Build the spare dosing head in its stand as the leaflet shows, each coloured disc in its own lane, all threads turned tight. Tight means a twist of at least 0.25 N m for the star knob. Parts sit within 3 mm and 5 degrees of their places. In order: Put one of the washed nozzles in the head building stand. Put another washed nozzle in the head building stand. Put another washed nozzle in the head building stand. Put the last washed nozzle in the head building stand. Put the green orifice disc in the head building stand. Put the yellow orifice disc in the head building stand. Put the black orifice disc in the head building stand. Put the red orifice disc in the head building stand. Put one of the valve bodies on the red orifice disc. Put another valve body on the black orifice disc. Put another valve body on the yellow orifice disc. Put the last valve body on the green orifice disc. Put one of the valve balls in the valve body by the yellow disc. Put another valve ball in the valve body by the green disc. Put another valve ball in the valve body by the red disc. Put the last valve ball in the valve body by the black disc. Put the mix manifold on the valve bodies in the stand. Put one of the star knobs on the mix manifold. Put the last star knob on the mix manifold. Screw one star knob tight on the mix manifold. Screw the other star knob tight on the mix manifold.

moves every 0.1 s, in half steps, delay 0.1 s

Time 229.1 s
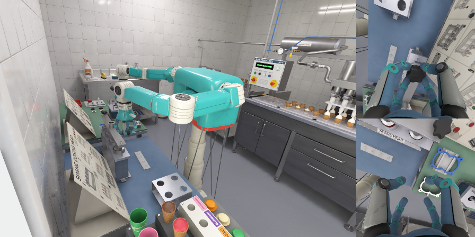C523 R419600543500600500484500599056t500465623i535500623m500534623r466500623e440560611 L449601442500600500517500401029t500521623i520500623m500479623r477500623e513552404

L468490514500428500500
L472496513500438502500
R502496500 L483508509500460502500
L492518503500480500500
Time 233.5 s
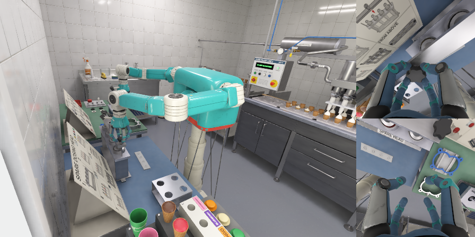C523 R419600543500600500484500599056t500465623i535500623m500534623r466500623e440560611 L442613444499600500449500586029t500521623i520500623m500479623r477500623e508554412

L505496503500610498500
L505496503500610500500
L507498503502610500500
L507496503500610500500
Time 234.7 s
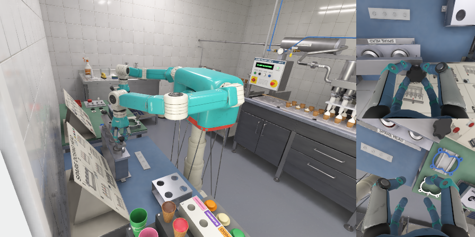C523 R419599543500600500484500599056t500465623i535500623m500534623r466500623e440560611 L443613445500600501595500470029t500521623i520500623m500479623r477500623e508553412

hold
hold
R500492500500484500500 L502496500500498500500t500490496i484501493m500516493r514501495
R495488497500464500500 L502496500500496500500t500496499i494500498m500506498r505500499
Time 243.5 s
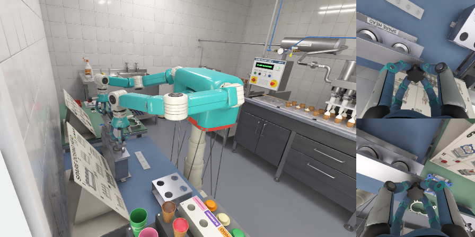C523 R390614527500600500501500600029t500479623i522500623m500521623r479500623e436574582 L442613445500600500600500495029t500521623i521500623m500479623r478500623e508553412

R502496502500564500500 L502494502500564500500t500489495i486500494m499515493r516500493
R502494502500524500500 L502494502500524500500m499515493
Lm499516493
Lm499516493
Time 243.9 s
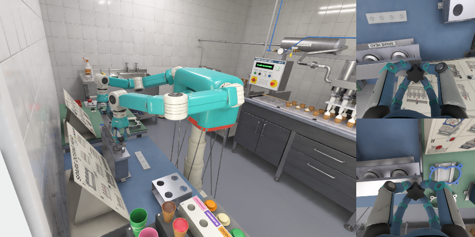C523 R390614527500600500530500595029t500479623i522500623m500521623r479500623e436575582 L443613445500600500594500466029t500521623i522500623m500479623r477500623e507553412

Rt500516493 Lt500488495i485500493m499517493r517500493
Lt500489495i486500494m499516493r516500493
Lm499516493
R502492502 L502492502m499516493
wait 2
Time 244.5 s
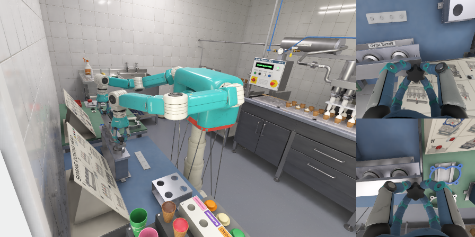C523 R390614527500600500530500595030t500478623i522500623m500521623r478500623e436575582 L443613445500600500594500467030t500521623i522500623m500478623r477500623e507553412

R502492502500498500500t500508497i489500496m500488495r511500496 Lt500494498i493500497m499508497r508500497
R502492502500496500500t500499500i499500500m500499500r501500500 L502492502500496502500t500499500i499500500m500501500r501500500
R502494502500488500500t500498500i501500500m500501500r499500500 L502494502500486500500t500502500i501500500m500499500r499500500
R502496502498472500500t500497500i503500500m500503500r498500500 L502496502500472500500t500503500i503500500m500497500r497500500
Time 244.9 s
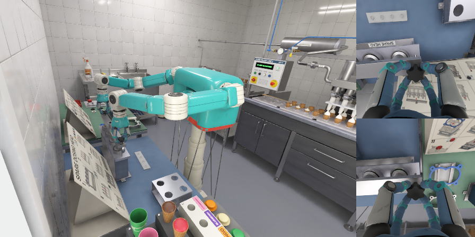C523 R390614527500600500527500596032t500477624i523500623m500522624r477500624e436575582 L442613445500600501595500469032t500523624i523500623m500477624r476500624e508553412

R502496502498440500500t500497499i503500499m500504499r497500499 L502496502498440500500t500503499i504500499m500496499r496500499
R502498502500410502500t500494499i507500499m500507499r494500499 L502498500498410500500t500506499i506500499m500493499r494500499
R502498502500396502500t500495500i507500500r494500499e495484509 L502498502500396500500t500506499i505500500m500493499
R502498502500392500500i505500500r496500500 L502498502500392500500t500504500m500496500r497500500
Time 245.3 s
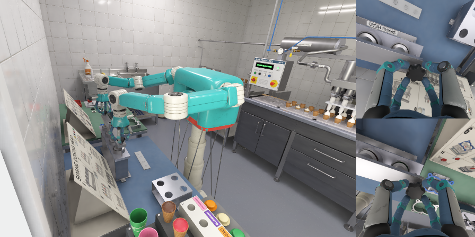C523 R390614527500600500477500597041t500472623i527500623m500527623r473500623e435574583 L442613445500600500598500519042t500528623i527500622m500472623r472500623e507553412

R502496500500392500500i501500500m500502500 L502498502500392500500t500501500i502500501
R502496502500392502500i499500500 L502498500500394500500
R502496502500392502500 L502498500500392502500m500501500e502512498
R502498500500394500500 L502498500500392502500
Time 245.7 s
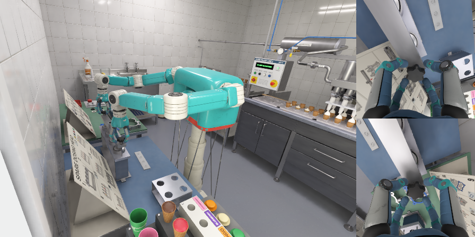C523 R391614528500600500409500541046t500470623i530500623m500530623r470500623e435570584 L442613445500600500545500589047t500530623i529500623m500470623r470500623e508554412

R502498500500394500500 L502498502500394500500
R502498502500392500500 L502496502500392500500
R500496502500392502500e497484507 L502496502500392500500
R500496502500392502500 L502496500498392500500
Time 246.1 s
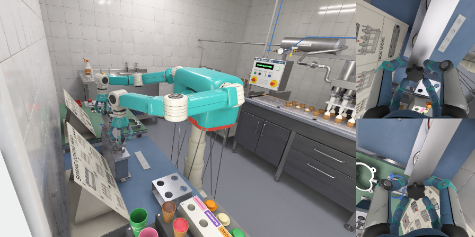C523 R390614528500600500407500463046t500470623i530500623m500530623r470500623e434567585 L442613445500600501467499594046t500530623i530500623m500470623r470500623e508555412

R502496500500392500500 L502498500498392500500
R502496500500392500500 L502498502500392500500
R502496502500394502500 L502498502500392500500
R502498502500392502500 L502496502500392500500
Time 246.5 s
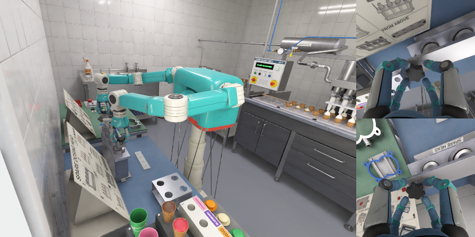C523 R390614527500600500453500412046t500470623i530500623m500530623r470500623e434566585 L442613445500600500413500550046t500530623i530500623m500470623r470500623e508555412

R502498502500392500500 L502496502500394500500
R502496500500394500500 L502496500500394500500
R502496500500394500500 L502498500498392500500
R502496502500392502500e496486501 L502498500498392500500
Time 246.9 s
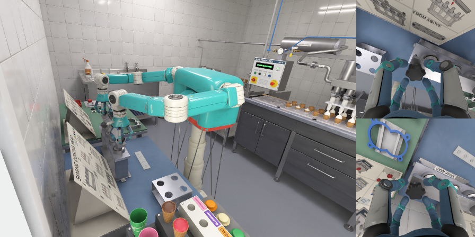C523 R391614527500600500541500409046t500470623i530500623m500530623r470500623e433564585 L443613445500600500407500462046t500530623i530500623m500470623r470500623e508555412

R502496502500392502500 L502496502500392502500
R502496502500392502500 L502496502500392502500
R502498502500392500500 L502496502500392500500
R500498500500392500500 L500496502500392500500
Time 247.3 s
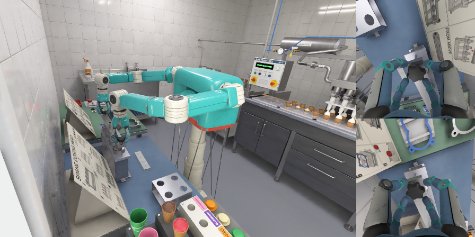C523 R391614528500600500594500466046t500470623i530500623m500530623r470500623e433562586 L443613445500600500463500407046t500530623i530500623m500470623r470500623e508556412

R500498500500392500500 L500498502500392500500
R502496500500392502500 L502498502500392500500
R502496502500392502500 L502496500500394500500
R502496502500400500500 L502496500500402500500
